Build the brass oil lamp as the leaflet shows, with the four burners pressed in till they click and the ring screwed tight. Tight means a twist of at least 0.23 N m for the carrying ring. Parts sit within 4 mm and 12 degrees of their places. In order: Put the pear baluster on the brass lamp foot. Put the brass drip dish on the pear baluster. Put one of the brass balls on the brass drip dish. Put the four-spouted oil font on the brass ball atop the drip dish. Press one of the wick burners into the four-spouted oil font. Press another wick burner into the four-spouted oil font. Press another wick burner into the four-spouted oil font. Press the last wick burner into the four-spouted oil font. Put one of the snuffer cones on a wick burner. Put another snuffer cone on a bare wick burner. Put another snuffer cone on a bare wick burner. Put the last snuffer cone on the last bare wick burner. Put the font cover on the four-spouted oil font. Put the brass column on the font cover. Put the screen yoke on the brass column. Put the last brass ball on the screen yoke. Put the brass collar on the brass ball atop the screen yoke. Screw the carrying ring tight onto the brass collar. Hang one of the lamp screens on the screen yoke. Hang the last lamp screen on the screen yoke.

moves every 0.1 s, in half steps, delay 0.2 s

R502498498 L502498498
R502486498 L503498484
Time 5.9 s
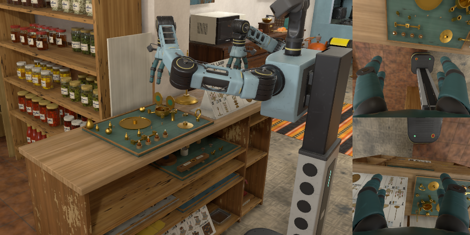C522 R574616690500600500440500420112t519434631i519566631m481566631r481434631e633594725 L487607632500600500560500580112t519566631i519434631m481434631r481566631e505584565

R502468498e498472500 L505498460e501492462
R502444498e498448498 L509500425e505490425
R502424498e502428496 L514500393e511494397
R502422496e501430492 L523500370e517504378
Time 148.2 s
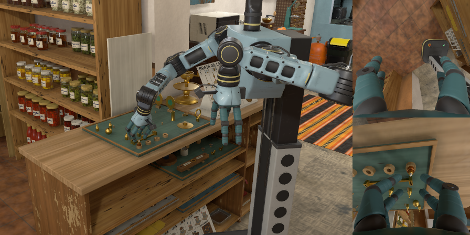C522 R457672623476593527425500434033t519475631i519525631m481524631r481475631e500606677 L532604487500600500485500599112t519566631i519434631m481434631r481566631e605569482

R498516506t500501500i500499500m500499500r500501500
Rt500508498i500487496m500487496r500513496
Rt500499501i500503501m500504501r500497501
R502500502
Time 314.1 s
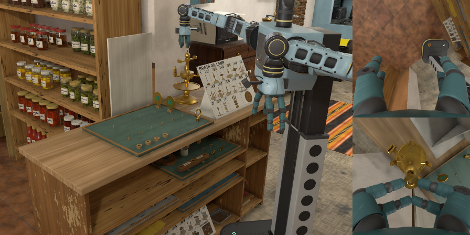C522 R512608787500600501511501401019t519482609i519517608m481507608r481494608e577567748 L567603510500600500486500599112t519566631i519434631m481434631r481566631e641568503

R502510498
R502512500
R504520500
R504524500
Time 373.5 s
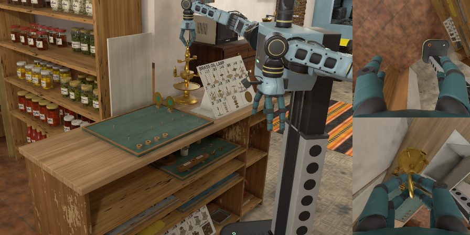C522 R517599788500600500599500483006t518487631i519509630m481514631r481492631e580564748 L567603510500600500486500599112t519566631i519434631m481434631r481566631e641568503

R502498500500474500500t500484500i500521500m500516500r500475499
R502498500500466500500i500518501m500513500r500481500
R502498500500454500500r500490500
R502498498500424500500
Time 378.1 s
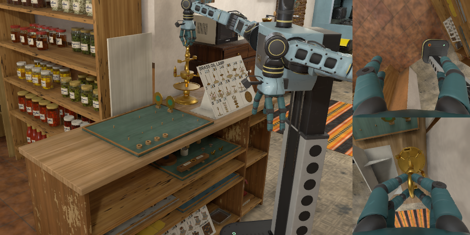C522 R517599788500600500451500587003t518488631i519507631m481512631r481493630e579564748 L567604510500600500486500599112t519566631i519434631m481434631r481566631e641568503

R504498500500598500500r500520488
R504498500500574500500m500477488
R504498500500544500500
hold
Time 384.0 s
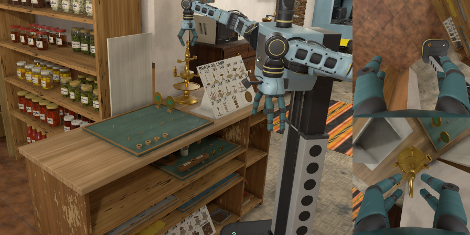C522 R517599788500600500401500486035t519475631i519526631m481526631r481473631e580563748 L567603510500600500486500599112t519566631i519434631m481434631r481566631e641568503

Rt500505500i500496500m500494500r500504500
R502500500500502500500t500505500i500496500m500494500r500504500
Rt500505500i500496500m500494500r500504500
R502498500500502500500t500505500i500496500m500494500r500504500
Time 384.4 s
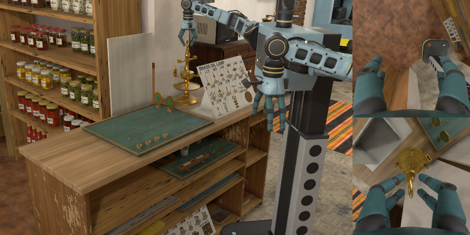C522 R517599788500600500401500487023t519482631i519521631m481519631r481478631e580563748 L567603510500600500486500599112t519566631i519434631m481434631r481566631e641568503

Rt500505500i500496500m500494500r500504500
Rt500505500i500496500m500494500r500504500
R502498498500502500500t500500499i500496501m500494500r500504501
R502500498500504500500t500499499i500496500m500499499r500504500
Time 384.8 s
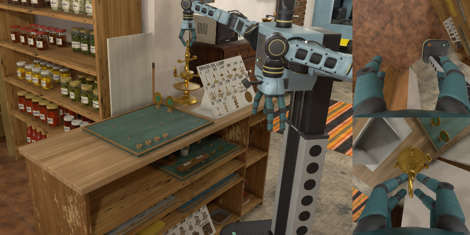C522 R517599788500600500401500488014t519487631i519517631m481513631r481482631e579564748 L567603510500600500486500599112t519566631i519434631m481434631r481566631e641568503

R502500498500510500500i500495500m500500499r500505500
R504500500500524500500i500495500r500505500
R504500500500550500500i500495500r500505500
R502502500500576500500i500495500r500505500
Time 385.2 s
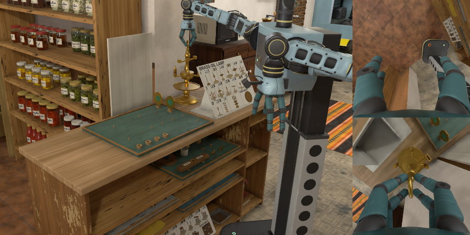C522 R517599788500600500400500491009t519486631i519512631m481512631r481488631e579564748 L567603510500600500486500599112t519566631i519434631m481434631r481566631e641568503

R502502500500596500500i500495500r500505500
R502502500500604500500i500499500r500501500
R502502500500608500500t500513495i500484491m500480491r500515491
R502502500500606500500t500523488i500471479m500464478r500529479
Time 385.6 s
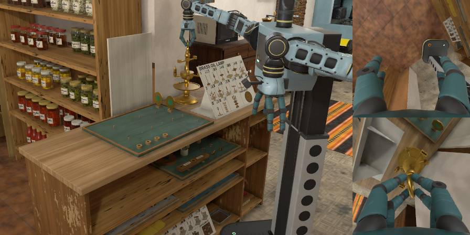C522 R517599788501600500405500531006t519484631i519506631m481515632r481494631e579564748 L567604510500600500486500599112t519566631i519434631m481434631r481566631e641568503

R502500500500598500500t500530482i500464469m500456467r500535470
R504500500500586500500t500529483i500465471m500458469r500533473
R504498500500558500500
R506498500500532500500r500532474
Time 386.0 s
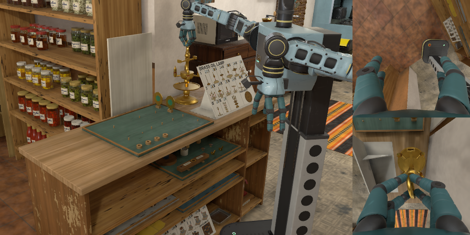C522 R517600788501600500437501577001t519486630i519504629m481513631r481497628e579564748 L567604510500600500486500599112t519566631i519434631m481434631r481566631e641568503

hold
R506498500
hold
hold
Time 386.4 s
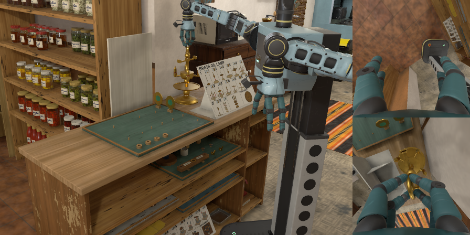C522 R517600788501600500452500588001t519487630i519504629m481513631r481498628e579564748 L567603510500600500486500599112t519566631i519434631m481434631r481566631e641568503

R506500500500504500500
R506500500500506500500
R506502500500506500500
R506504500500508500500r500531475
R506504500500516500500
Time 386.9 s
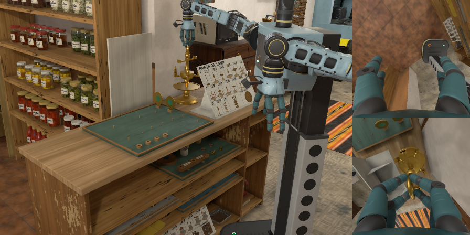C522 R517600788501600500454500589001t519487630i519503629m481513631r481498628e579564748 L567604510500600500486500599112t519566631i519434631m481434631r481566631e641568503

R506504500498528500500
R506504500498538500500
R506504500498546500500
R506504500500550500500
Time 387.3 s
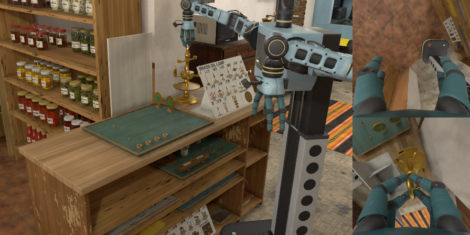C522 R517600788500600500465500594001t519487630i519503629m481513631r481498628e580563748 L567604510500600500486500599112t519566631i519434631m481434631r481566631e641568504

R506504500500550500500i500466472m500458468r500530476
R506504500500546500500
R506504500498540500500
hold
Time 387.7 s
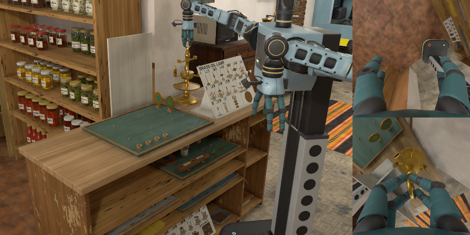C522 R517600788500600500490500599001t518487630i519503629m481514631r481498628e580563748 L567604510500600500486500599112t519566631i519434631m481434631r481566631e641568504

R506502500498516500500r500529477
hold
hold
hold
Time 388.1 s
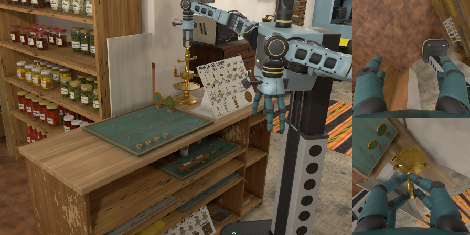C522 R516600788500600500501500600001t518486630i519503629m481514631r481499628e579564748 L567604510500600500486500599112t519566631i519434631m481434631r481566631e641568504

R506504498500516500500
R506504498500530500500
R508504497498542500500r500528478
R506504498498548500500
R506504498498550500500
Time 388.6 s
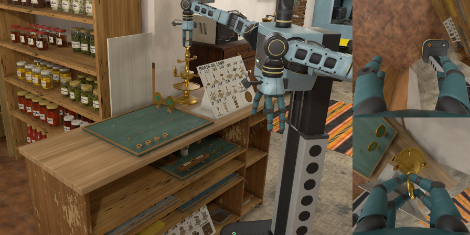C522 R516600788500600500506500600001t518486630i519503629m481514631r481499628e579564748 L567603510500600500486500599112t519566631i519434631m481434631r481566631e641568504

R506504498500548500500
R506504498500542500500
R506504498498536500500t500529483i500468474m500457467r500527480
R506504498498524500500
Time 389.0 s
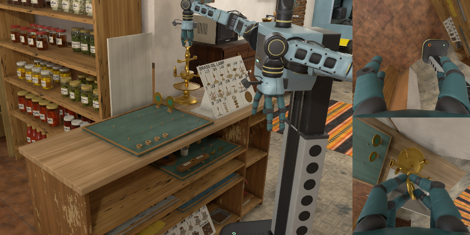C522 R517600788500600500533500594001t518486630i519503629m481514631r481499628e579564748 L567603510500600500486500599112t519566631i519434631m481434631r481566631e641568504

hold
hold
hold
hold
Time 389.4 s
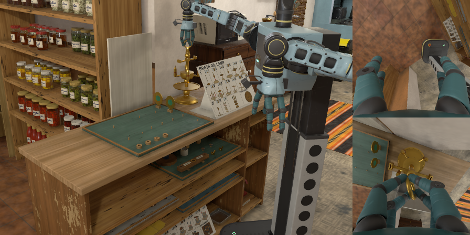C522 R517600788500600500543500590000t518485630i519502629m481515631r481500628e579564748 L567603510500600500486500599112t519566631i519434631m481434631r481566631e641568504

Rt500530482i500469475m500456466r500526481
hold
Re508484497
Re510472497
R506504496500504500500e510460497
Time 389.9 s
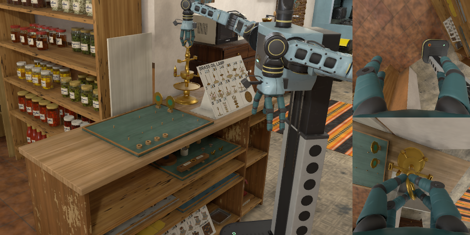C522 R517600788500600500544500590000t518485630i519502629m481515631r481499628e579564748 L567603510500600500486500599112t519566631i519434631m481434631r481566631e641568504

Re506452496
Rt500529484i500467472m500457469r500531474e505448492
Re501442488
Re499440484
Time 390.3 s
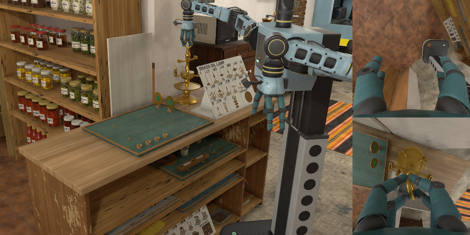C522 R517600789501600500544500590000t518486630i519502629m481514631r481499628e580559748 L567603510500600500486500599112t519566631i519434631m481434631r481566631e641568503

R504502494t500522489i500474480m500465479r500524482e495442482
Rt500508497i500490495m500487495r500509495e495460486
R504500494t500499500i500501500m500501500r500499500
Rt500497500i500503500m500502500r500496500
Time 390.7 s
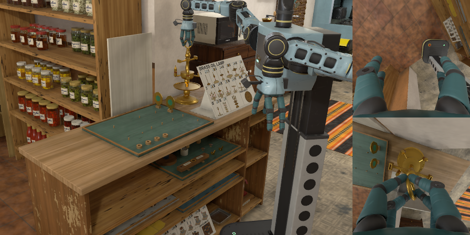C522 R517600789501600500545500589000t519486630i519502629m481515631r481500628e580549746 L567603510500600500486500599112t519566631i519434631m481434631r481566631e641568503

Rt500495500i500504500m500503500r500495500
R504498496t500484500i500524501m500512499r500475502
Rt500487501i500527501m500513499r500476503
Rt500494500i500518501m500509499
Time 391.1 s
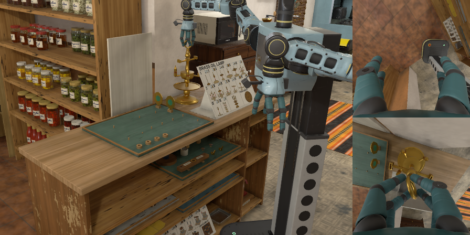C522 R517600788500600500545500589017t519477631i519511630m481522632r481491629e580547745 L567603510500600500486500599112t519566631i519434631m481434631r481566631e641569503

Rt500501500i500506500m500501500
hold
hold
R502496498r500499500
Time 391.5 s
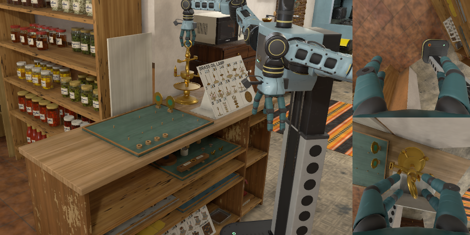C522 R517600788500600500545500589040t519472631i519528631m481529631r481473631e580547745 L567603510500600500486500599112t519566631i519434631m481434631r481566631e641569503

R502492498
R502476498
R502458500
R502438498500498502500
R502426494500492502500
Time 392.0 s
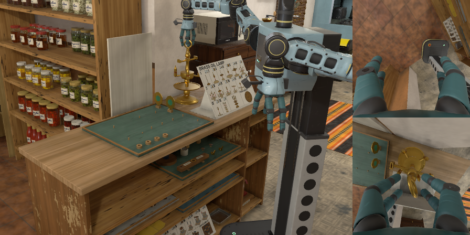C522 R517599788500600500545500589040t519472631i519528631m481528631r481473631e580546744 L567603510500600500486500599112t519566631i519434631m481434631r481566631e641568503

R503430482502480504500
R502446468502470506500
R503466458502460504500
R507484453500454500500e530486500
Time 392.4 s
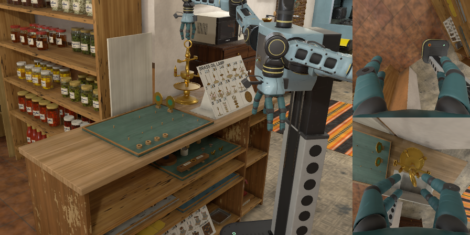C522 R517587787499600500540500592040t519472631i519528631m481528631r481473631e580542743 L567603510500600500486500599112t519566631i519434631m481434631r481566631e641568503

R511496453498452494500
R517506455497452492500
R521510456497454488500
R525514458499454488500
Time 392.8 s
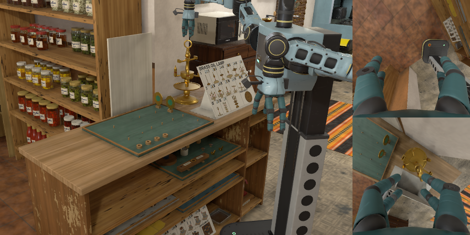C522 R518584779499600501516500599040t519472631i519528631m481528631r481473631e585540743 L567603510500600500486500599112t519566631i519434631m481434631r481566631e641568503

R531516460499454484500
R535518461501454484500
R541520461503454482500
R545522459503456480500
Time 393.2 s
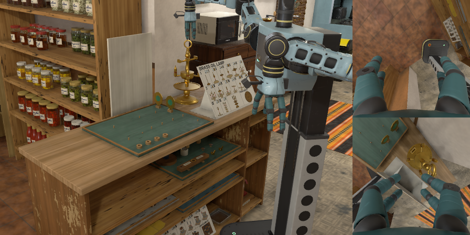C522 R521587773506600501490500600040t519472631i519528631m481528631r481473631e589540743 L567603510500600500486500599112t519566631i519434631m481434631r481566631e641568503

R551524454504456478500
R554524450506458477500
R554524446508464477500e531472484
R552520446510470477500
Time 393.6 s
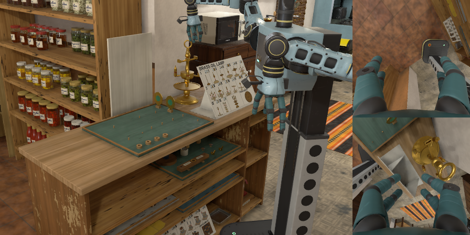C522 R529591766516598506466500594040t519472631i519528631m481528631r481473631e594538742 L567603510500600500486500599112t519566631i519434631m481434631r481566631e641568503

R543516453509478479500
R531510462507486483500
R518506477
hold
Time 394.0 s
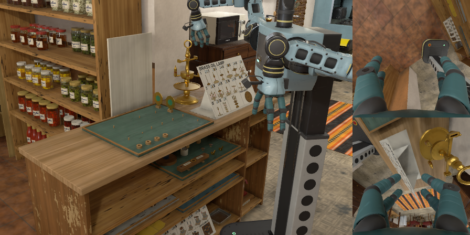C522 R536594759525596515451499587040t519472631i519528631m481528631r481473631e597534740 L568603510500600500486500599112t519566631i519434631m481434631r481566631e641568503

R506500498500498498500
hold
R502500500
hold
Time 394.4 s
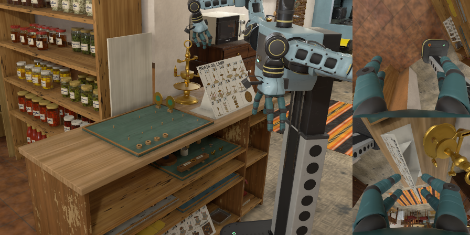C522 R538594756529594517449500586040t519472631i519528631m481528631r481473631e598533739 L567604510500600500486500599112t519566631i519434631m481434631r481566631e641568503

hold
hold
R500500500
hold
R500500500
R500500500
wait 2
